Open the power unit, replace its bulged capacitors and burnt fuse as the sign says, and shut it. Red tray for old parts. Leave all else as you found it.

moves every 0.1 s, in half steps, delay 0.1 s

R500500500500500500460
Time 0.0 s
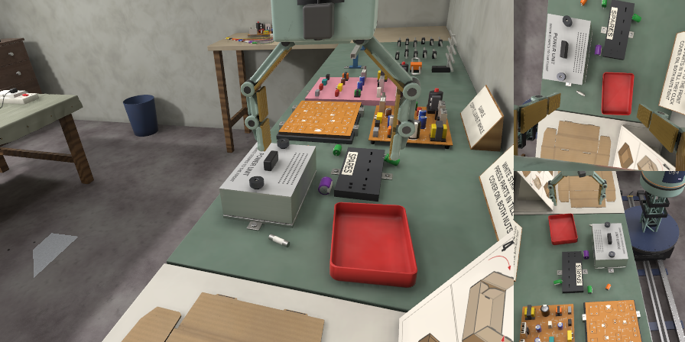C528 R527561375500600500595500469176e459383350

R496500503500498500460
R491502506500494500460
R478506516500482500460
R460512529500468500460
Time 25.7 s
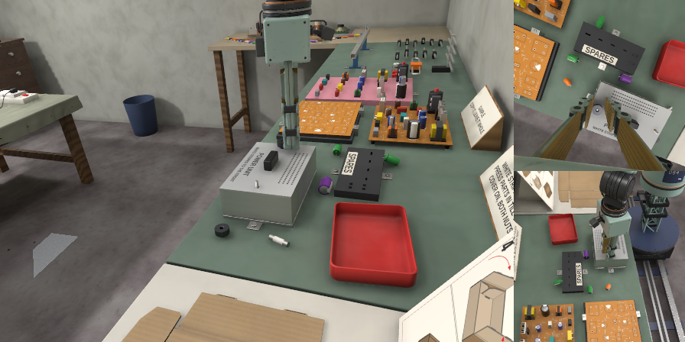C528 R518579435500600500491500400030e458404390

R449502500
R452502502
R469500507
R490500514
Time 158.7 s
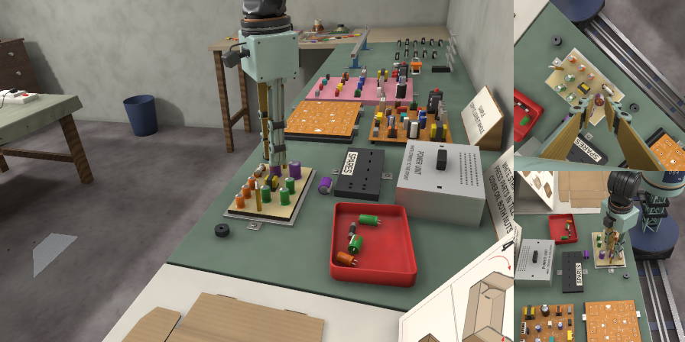C528 R508586429500600500473500596030e456402389

R500514500500500498483
R500506500
R500502500
hold
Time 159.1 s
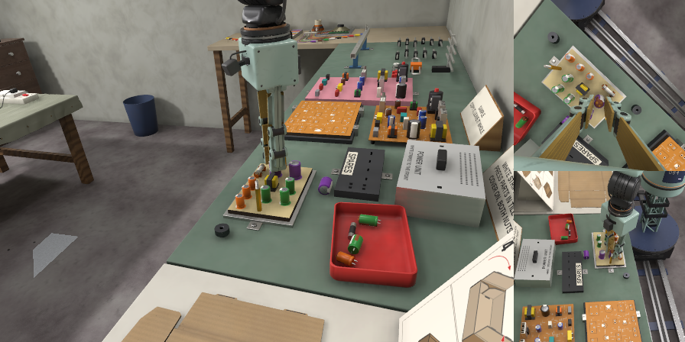C528 R508588429500600500473500596025e458404391

hold
hold
hold
hold
hold
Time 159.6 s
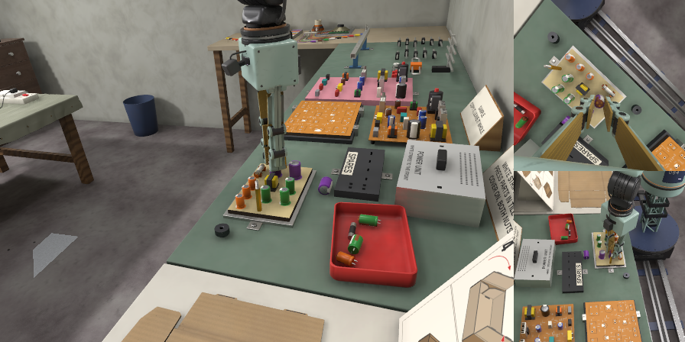C528 R508588429500600500473500596023e458404391

R500498500
R500492500
R500484500
R500472500
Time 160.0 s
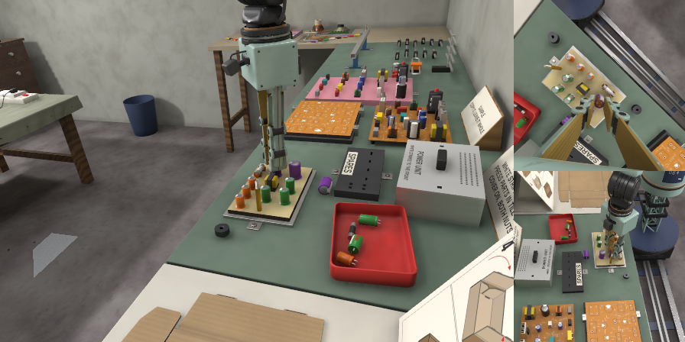C528 R508588429500600500473500596023e458404391

R502460498
R507454491500502500500
R513458478500506502500
R527468455500510502500
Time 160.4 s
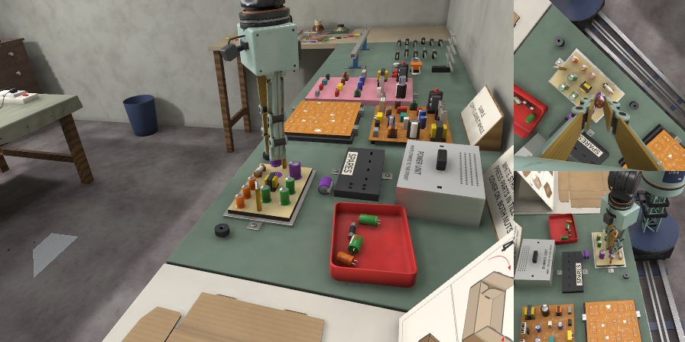C528 R509580428501600500474500597023e455399388

R540480435500514500500
R551494419500518500500
R554498410500520500500
R555500406498520500500
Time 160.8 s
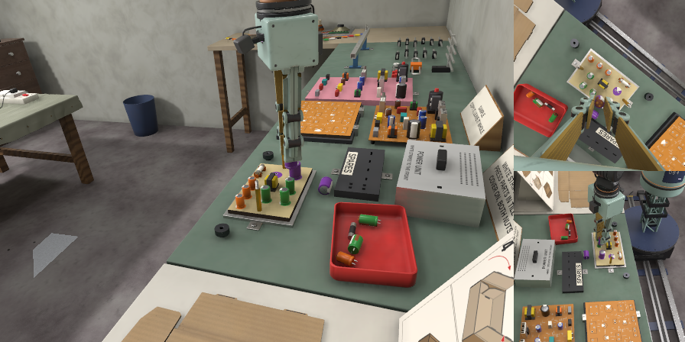C528 R518577413500600501485499599023e458396378

R555500406498520498500
R556500408498520498500
R556500408498520498500
R556500408498520498500
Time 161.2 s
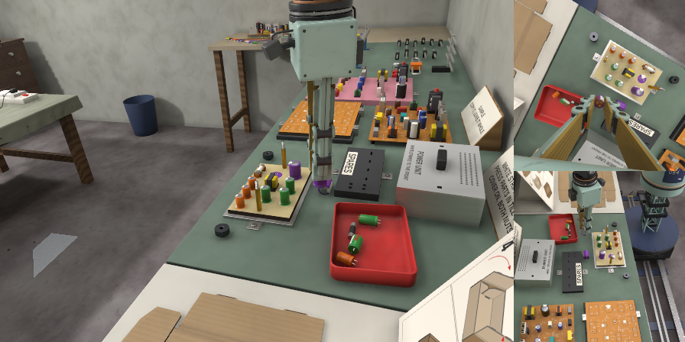C528 R529576394500600501499499600023e466396365

R556500410496520499500
R556500408496520499500
R556502410498518498500
R553508414498518498500
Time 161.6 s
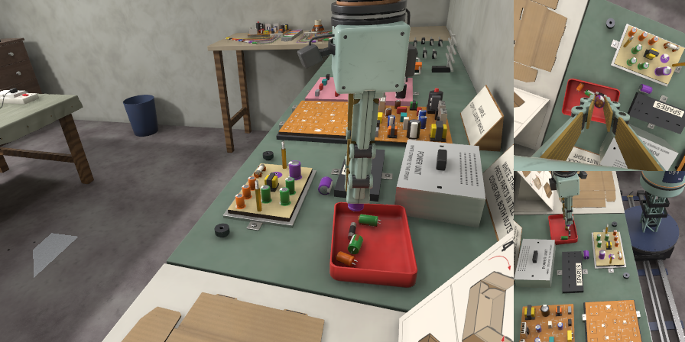C528 R541577374499600501514499599023e473398353

R546516423498516498500
R534536446498512498500
R519550466498508498500
R508552487
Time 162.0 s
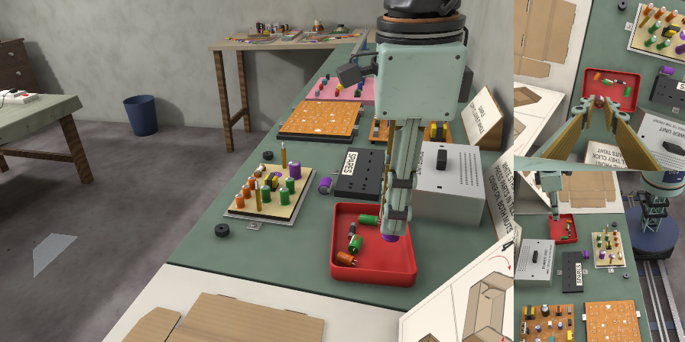C528 R549582360498600501524499597023e479403343

R502542498497500496500
R500526502
R500512502
R498504500
